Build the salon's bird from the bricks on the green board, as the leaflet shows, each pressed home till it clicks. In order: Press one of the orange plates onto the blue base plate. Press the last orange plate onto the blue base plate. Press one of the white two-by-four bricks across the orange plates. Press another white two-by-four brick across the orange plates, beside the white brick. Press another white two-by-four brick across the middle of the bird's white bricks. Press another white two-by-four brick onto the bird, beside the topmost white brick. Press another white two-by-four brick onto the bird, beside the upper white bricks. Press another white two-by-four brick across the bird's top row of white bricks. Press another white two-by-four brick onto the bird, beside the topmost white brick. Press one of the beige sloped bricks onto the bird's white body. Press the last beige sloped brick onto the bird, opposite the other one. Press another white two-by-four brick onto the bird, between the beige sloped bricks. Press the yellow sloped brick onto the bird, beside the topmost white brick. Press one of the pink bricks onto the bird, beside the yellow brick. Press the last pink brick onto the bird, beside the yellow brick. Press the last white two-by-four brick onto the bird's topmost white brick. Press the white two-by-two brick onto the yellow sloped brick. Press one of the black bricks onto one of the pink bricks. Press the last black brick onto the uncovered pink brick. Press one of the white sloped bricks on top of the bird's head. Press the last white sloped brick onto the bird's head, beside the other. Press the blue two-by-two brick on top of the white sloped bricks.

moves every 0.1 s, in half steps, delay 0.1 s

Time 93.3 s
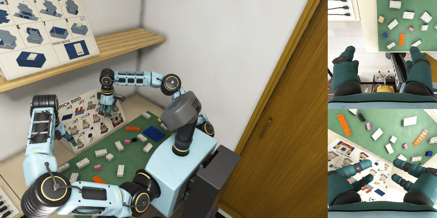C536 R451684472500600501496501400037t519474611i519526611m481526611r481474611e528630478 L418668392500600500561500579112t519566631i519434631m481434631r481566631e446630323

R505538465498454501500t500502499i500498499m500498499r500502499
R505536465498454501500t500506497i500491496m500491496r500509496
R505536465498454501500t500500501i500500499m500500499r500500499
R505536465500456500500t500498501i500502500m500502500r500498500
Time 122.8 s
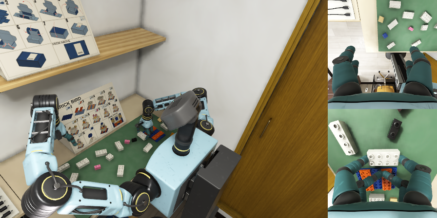C536 R504740506500600500424499565057t519466630i519539631m481506624r481495625e578662508 L418668393500600500561500579112t519566631i519434631m481434631r481566631e446630323

R569478552
R575488559499496498500
R571500554499496498500
R558508545499496498500
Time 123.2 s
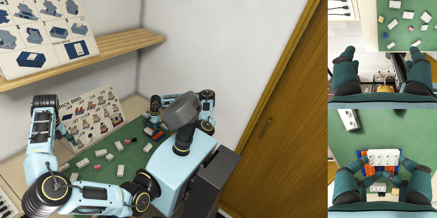C536 R516738516500600500423500563057t519466630i519539631m481506624r481495625e590664506 L419668393500600500561500579112t519566631i519434631m481434631r481566631e446630323

R540512529
R523512517
R511508507
hold
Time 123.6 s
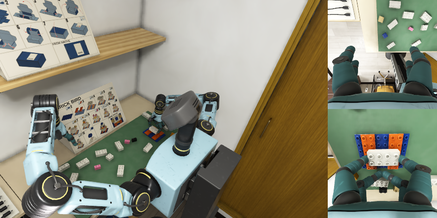C536 R522740520500600499422500562057t519466630i519539631m481506624r481495625e594665505 L419668393500600500561500579112t519566631i519434631m481434631r481566631e446630323

hold
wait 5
R503502497501500502500
R505506496
R505508496
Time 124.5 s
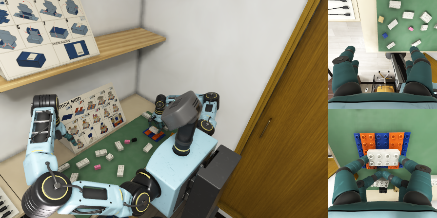C536 R522740520500600500422500563057t519466630i519539631m481506624r481495625e595665505 L419668393500600500561500579112t519566631i519434631m481434631r481566631e446630323

R503510497501500502500
R501508497
R501508497
R502510499
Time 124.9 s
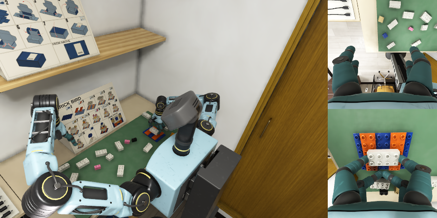C536 R522742520499600500422499563057t519466630i519539631m481506624r481495625e595666505 L419668393500600500561500579112t519566631i519434631m481434631r481566631e446630323

R502512499
R500512500
R500516500
R500516500
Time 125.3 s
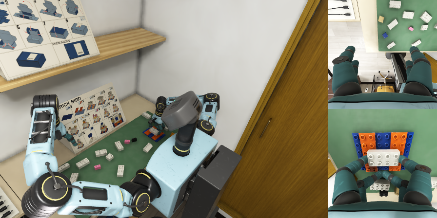C536 R522743520499600500422499562057t518466630i519539631m481506624r481495625e594666505 L419668392500600500561500579112t519566631i519434631m481434631r481566631e446630323

R502514499
hold
hold
R502506499
R502502499
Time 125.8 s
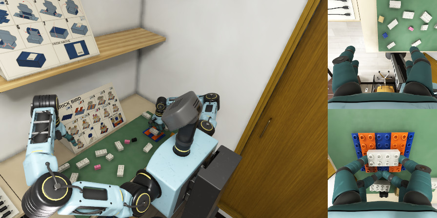C536 R522744520498600500422499562057t518466630i519539631m481506624r481495625e594666505 L419668392500600500561500579112t519566631i519434631m481434631r481566631e446630323

hold
R502502499
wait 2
R500490500
R499478498
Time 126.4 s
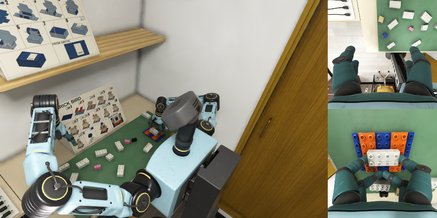C536 R522743520499600500422499562057t518466630i519539631m481506624r481495625e595666505 L419668393500600500561500579112t519566631i519434631m481434631r481566631e446630323

R499464496
R499458490
R488458472
R475460452
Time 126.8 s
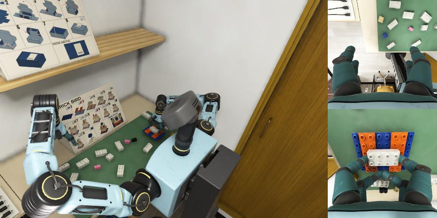C536 R522738519499600500422499562057t518466630i519539631m481506624r481495625e596665504 L419668393500600500561500579112t519566631i519434631m481434631r481566631e446630323

R459468425e465482510
R450474405e450478513
R444482393e439472515
R440488388e427476515
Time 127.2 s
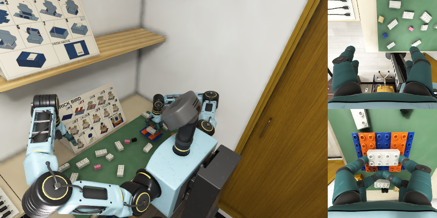C536 R514733506499600501422499563057t518466630i519539631m481506624r481495625e589662506 L419668393500600500561500579112t519566631i519434631m481434631r481566631e446630323

R439494386
R438500384
R440504383
R441510385
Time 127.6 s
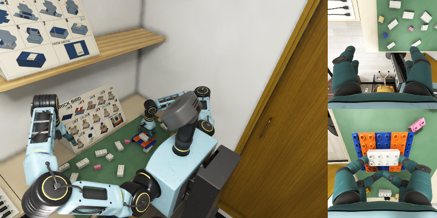C536 R503732487500600501422499563057t518466630i519539631m481506624r481495625e573658508 L419668393500600500561500579112t519566631i519434631m481434631r481566631e446630323

R444514393e392490489
R449520403
R460526421
R471530440
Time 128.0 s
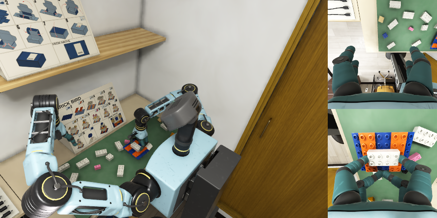C536 R494734468500600501422499563057t518466630i519539631m481506624r481495625e555657506 L418668393500600500561500579112t519566631i519434631m481434631r481566631e446631323

R481534464
R492536482
R498532494
R501524497
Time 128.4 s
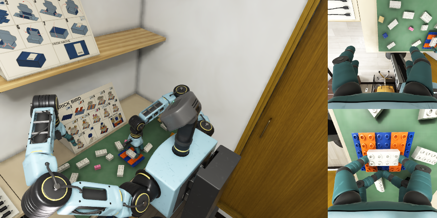C536 R490741462499600501422499563057t518466630i519539631m481506624r481495625e549660504 L418668393500600500561500579112t519566631i519434631m481434631r481566631e446631323

R502514499
R502508499
hold
hold
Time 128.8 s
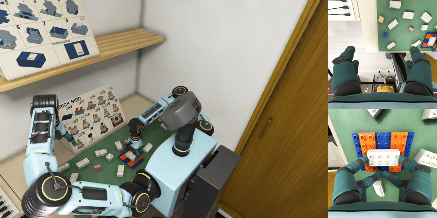C536 R490743462499600500422499563057t518466630i519539631m481506624r481495625e548661504 L418668393500600500561500579112t519566631i519434631m481434631r481566631e446631323

hold
hold
hold
R504500501
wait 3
Rt500516497i500474495m500493496r500507496 L503500501500504500500t500488500i500512500m500512500r500488500
Rt499500500i500499500m500499500r500499500 L504504505500508500500
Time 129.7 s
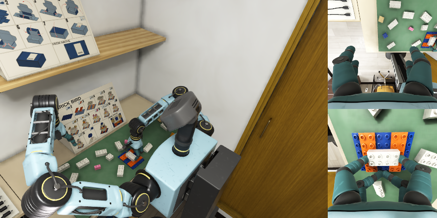C536 R490743462499600500422499562057t519466630i519539631m481506624r481495625e549661505 L418668393500600500562500579110t519563632i519437631m481437631r481563631e446631323

R502498499t500498500i500502500m500502500r500498500 L503512509500518500500t500489500i500511500m500511500r500489500
R502496499t500496500i500503500m500504500r500496500 L503518514500526500500t500489499i500510499m500510499r500489499
R503490501t500490500i500509500m500518503r500483503 L502526518500534500500t500496500i500503500m500503500r500497500
R503480501t500487501i500514500m500530506r500470506 L503530522500540500500t500493501i500512501m500512501r500488501
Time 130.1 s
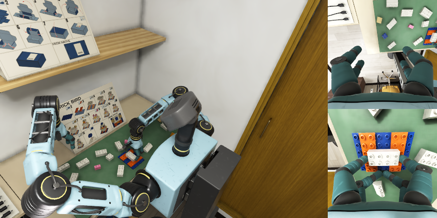C536 R490743462499600500422499563068t518460630i519544631m481512626r481488626e549661505 L418671395500600500572500569082t519548631i519450631m481450631r481550631e445632325

R503468501t500494500i500508499m500529505r500471505 L505534526500544500500t500496500i500504500m500504500r500496500
R499460504t500508500i500493500m500507503r500493503 L503534527501548502500i500503500m500503500r500497500e489504518
R497460516t500512500i500489500 L503536527501548502500t500495500i500508500m500508500r500492500e489504518
R492464532t500512500i500488500m500495500r500505500 L502534525502548499500t500484499i500525497m500525497r500475497e489504518
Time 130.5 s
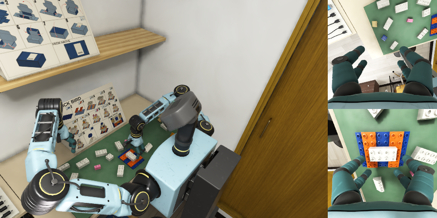C536 R490737463499600500422499562068t518461631i519545631m481532631r481469631e551658505 L418677399500600500589500546072t519544631i519456632m481456632r481544632e443633328

R485468560t500510500i500489500m500497500r500503500 L502534525502546499500t500496500i500505500m500505500r500495500
R478474584t500505500i500488500 L502534525500546500500t500506500i500492500m500492500r500508500
R474482602t500501500i500497500 L503534527500546500500t500510500
R472488614t500507499i500491499m500488498r500512498 L503534527500546500500
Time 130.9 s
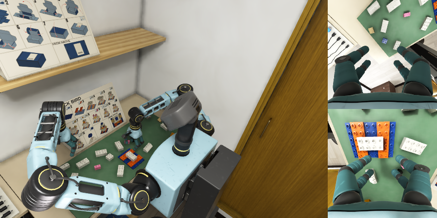C536 R486732476499600500422499562049t518469631i519534631m481529631r481471631e555658506 L418684404500600499598500520068t519543631i519459632m481459632r481541632e441634331

R470492616t500502500i500495500m500499500r500501500 L503534527502546499500i500497499m500497499
R470494614502500499500t500506499i500490498m500492498r500507498 L502536525502548499500
R473496605t500498501i500498500m500505501r500495501 L502536525502548499500
R477498593502500499500 L502534525500548500500e492508526
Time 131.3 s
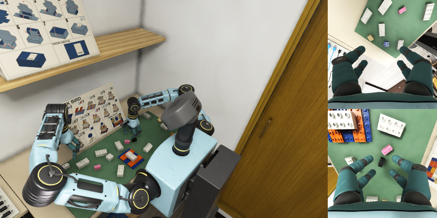C536 R481731496500600499422500563037t518474631i519526630m481523630r481477630e555659506 L418690409501600500600499490072t519544631i519456631m481456631r481544632e439637335

R481500574e482502496 L502534525501546502500e492506526
R486502558t500499500r500497500 L502534525501546502500
R489500542 L504534524502546499500
R494500525i500501500 L502534525502546499500
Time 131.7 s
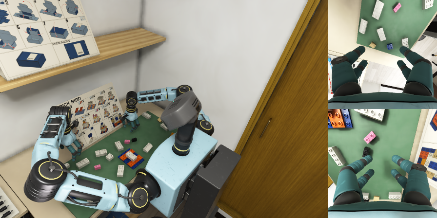C536 R478731508500600499422500562041t518471631i519528631m481528631r481472631e553660506 L419696414500600500593500463072t519544631i519456631m481456631r481544632e437638339

R496498512 L502534525500546500500
L502534525500548500500
L502534525500548500500
R502500499 L502536525502546499500e495512527
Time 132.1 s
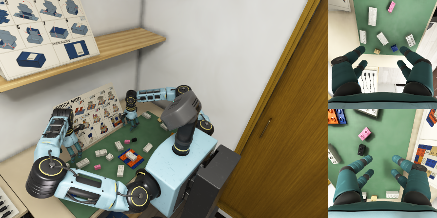C536 R477731510500600500422500562041t518471631i519528631m481528631r481471631e552660506 L419703418500600499578499437072t519544631i519456631m481456631r481544632e435641344

L502536525503546501500
L502534525503546501500
L502534523501548502500
L502534523500546500500
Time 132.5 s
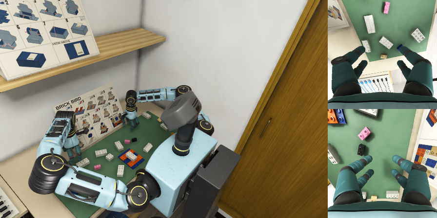C536 R477731510500600500422500562041t518471631i519528631m481528631r481471631e552660506 L419709423500600500557500418072t519544631i519456631m481456631r481544632e434643348

L502536525500546500500
L502534525500546500500
L502534525500548500500
L502534525502548499500e498516532
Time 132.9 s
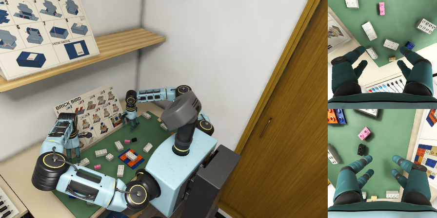C536 R477731510500600500422500562041t518471631i519528631m481528631r481471631e552660506 L419715427500600499532499405072t519544631i519456631m481456631r481544632e433647353

L502534525503546501500
L502534525503546501500
L502536525501546502500
L502536525500546500500
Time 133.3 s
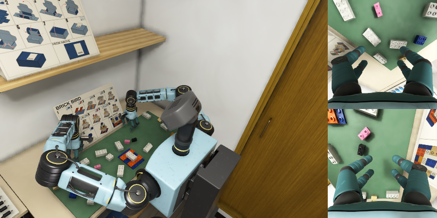C536 R477731510500600500422500562041t518471631i519528631m481528631r481471631e552660506 L419722432500600500503500400072t519544631i519456631m481456631r481544632e433650358

L500534525500546500500
L500534525500546500500
L502534525500548500500
L502534523502548499500
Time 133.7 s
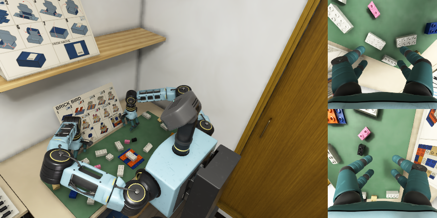C536 R477731510500600500422500562041t518471631i519528631m481528631r481471631e552660506 L419728437500600499475499403072t519544631i519456631m481456631r481544632e433655364

L502534523503548501500e505520532
L502534523503546501500
L502532523501542502500
L503530520500538500500
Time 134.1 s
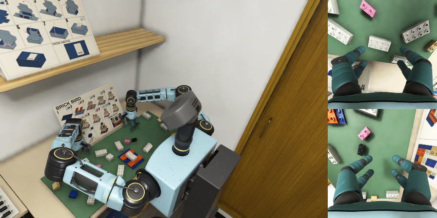C536 R477731510500600500422500562041t518471631i519528631m481528631r481471631e552660506 L419734441500600500449500414072t519544631i519456631m481456631r481544632e434659369

L501524516500532500500
L502518512500526500500
L501512508501518502500
L501508504503512501500
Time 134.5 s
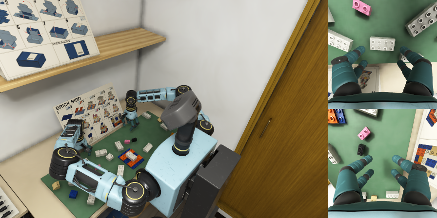C536 R477731510500600500422500562041t518471631i519528631m481528631r481471631e552660506 L419738444500600499435500424072t519544631i519456631m481456631r481544632e435662372

hold
hold
L501498497500500500500
hold
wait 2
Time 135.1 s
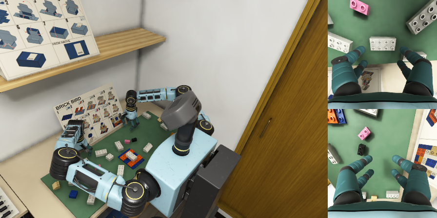C536 R477731510500600500422500562041t518471631i519528631m481528631r481471631e552660506 L419739444500600500433500426072t519544631i519456631m481456631r481544632e435662372

hold
R501498497
R501496497 L503498497
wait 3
L501506496
L499516496
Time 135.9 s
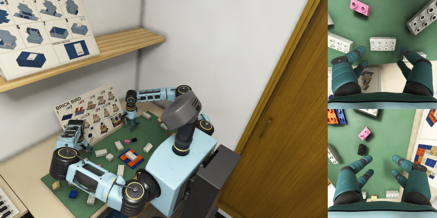C536 R477731510500600500422500562041t518471631i519528631m481528631r481471631e553660506 L419739444500600500433500426072t519544631i519456631m481456631r481544632e435662372

L499528496
L499534498
L501532497
L501524497t500494500i500506500m500506500r500495499
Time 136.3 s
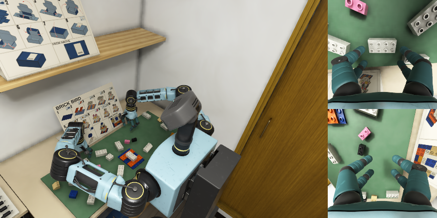C536 R477731510500600500422500562041t518471631i519528631m481528631r481471631e553660506 L418744444500600500433500426072t519544631i519456631m481456631r481544632e435665373

L503514497t500488500i500513500m500513500r500489499
Lt500488500r500489500
L501502497t500492500m500512500r500488500
Lt500501500i500499500m500511500r500488500
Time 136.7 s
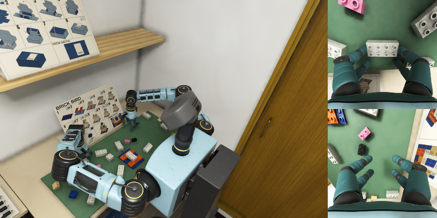C536 R477731510500600500422500562041t518471631i519528631m481528631r481471631e553660506 L418746444500600500433500426059t519537631i519462631m481467631r481535631e435666373

R501500497 Lt500490499i500516498m500513498r500487498
Lt500479496i500532493m500525492r500476492
Lt500470492i500544485m500532485r500468485
R501498497 Lm500525487r500475488
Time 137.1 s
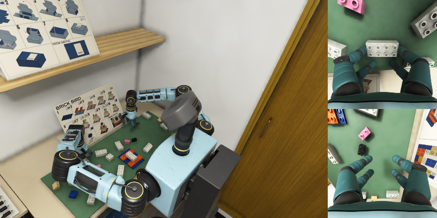C536 R477731510500600500422500563041t518471631i519528631m481528631r481471631e552660506 L418746444500600500433500426057t519536631i519463631m481487627r481514627e435666373

Lt500468490i500547482m500515492r500484492
Lr500487494
hold
L502498499
L502490499
L504478499e501486504
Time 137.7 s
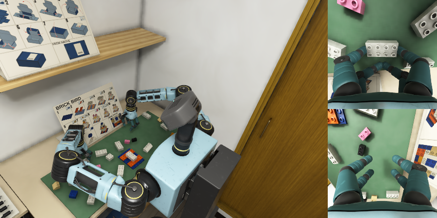C536 R477731509500600500422500562041t518471631i519528631m481528631r481471631e552660506 L418746444500600500433500426056t519535631i519462631m481495624r481506624e435666373

L506468500500502500500
L513462502500506500500
L527460505500514500500
L544462510500524500500
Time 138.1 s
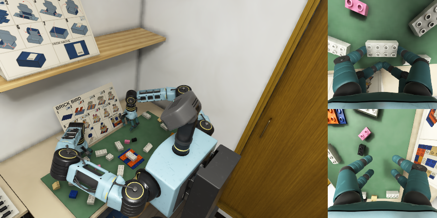C536 R477731509500600500422500563041t518471631i519528631m481528631r481471631e553660506 L420741444500600500431500428056t519535631i519462631m481495624r481506624e435662372

L559464518500534500500
L571468522500540500500
L579472526500544500500e512482523
L583476524500544500500
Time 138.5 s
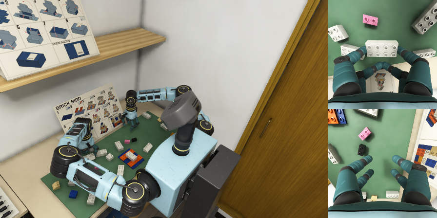C536 R477731509500600500422500563041t518471631i519528631m481528631r481471631e552660506 L430735448500600500418500443056t519535631i519462631m481495624r481506624e436659374

L583478524499544498500
L583480524499544498500
L581482525499546498500
L583484524500546500500
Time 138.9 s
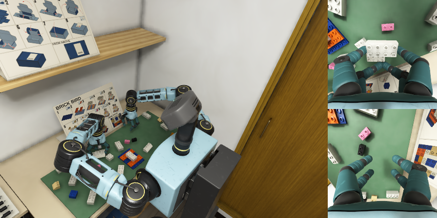C536 R477731510500600500422500562041t518471631i519528631m481528631r481471631e552660506 L444731453500600500405500467056t519535631i519462631m481495624r481506624e439657379

L580484523500546500500e523492535
L582486522502546499500e523494536
L581488525502544499500e526496538
L581488525499544498500e528500539
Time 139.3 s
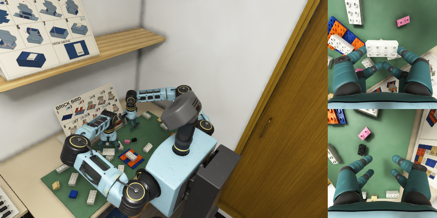C536 R477731510500600500422500562041t518471631i519528631m481528631r481471631e552660506 L459729457500600500400500495056t519535631i519462631m481495624r481506624e443656385

L580490523499544498500e532500542
L580492523500546500500
L580494523502546499500
L580496523502544499500
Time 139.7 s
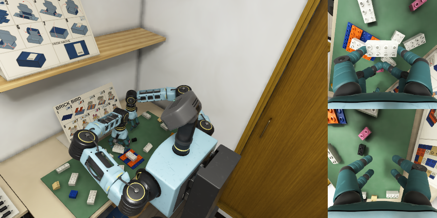C536 R477731510500600500422500562041t518471631i519528631m481528631r481471631e552660506 L473727462500600499403500523056t519535631i519462631m481495624r481506624e449656393

L580498523502544499500
L577500522500542500500
L570504520500538500500
L561508517499534498500
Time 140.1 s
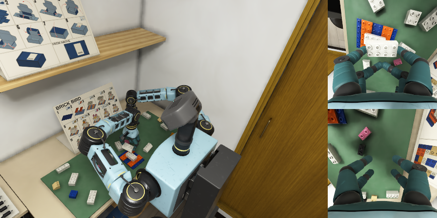C536 R477731510500600500422500562041t518471631i519528631m481528631r481471631e552660506 L487727466500600499412500548056t519535631i519462631m481495624r481506624e455658400

L547514513502528499500
L534520507502520499500e524508519
L520528504502512499500
L511532501
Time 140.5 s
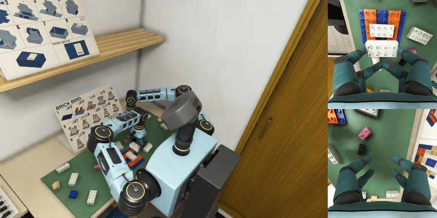C536 R477731510500600500422500562041t518471631i519528631m481528631r481471631e552660506 L495730469500600499421500561056t519535631i519462631m481495624r481506624e460659403

L504530499
L501524496
L501514496
hold
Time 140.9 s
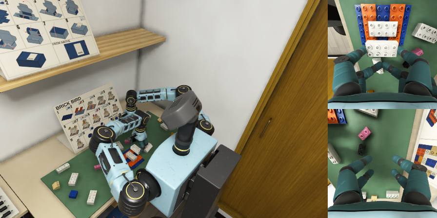C536 R477731510500600500422500562041t518471631i519528631m481528631r481471631e552660506 L495736469500600500422500562056t519535631i519462631m481495624r481506624e460662404

hold
hold
L497502499
L496508499498500501500
L496516499
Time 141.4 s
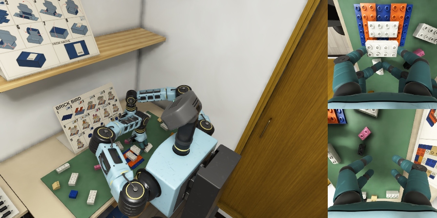C536 R477731510500600500422500563041t518471631i519528631m481528631r481471631e552660506 L495736469500600500422500562056t519535631i519462631m481495624r481506624e460662404

L497520499
L499520496
L497518492
L497514492
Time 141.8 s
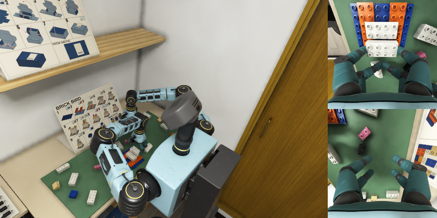C536 R477731510500600500422500562041t518471631i519528631m481528631r481471631e552660506 L495740470500600499422501562056t519535631i519462631m481495624r481506624e461665404

L498510494
L501508497
L501508497
L501510497
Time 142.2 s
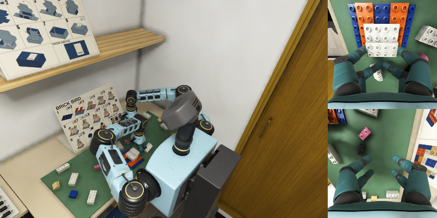C536 R477731510500600500422500562041t518471631i519528631m481528631r481471631e552660506 L494742469500600499422501562056t519535631i519462631m481495624r481506624e461666404

L501512496
L501512496
L501514496
L499514498
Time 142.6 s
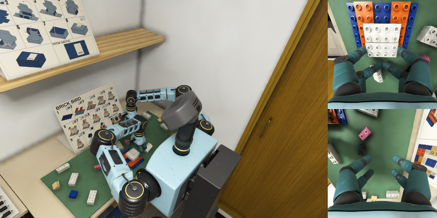C536 R477731509500600500422500562041t518471631i519528631m481528631r481471631e552660506 L494743469500600499422500562056t519535630i519462631m481495624r481506624e461666404

L499514498
hold
L501512496
L501506496
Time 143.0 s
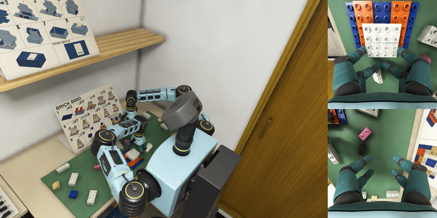C536 R477731509500600500422500562041t518471631i519528631m481528631r481471631e552660506 L494744469500600498422501562056t519535630i519462631m481495624r481506624e461667405

L499502496
L499500496
hold
hold
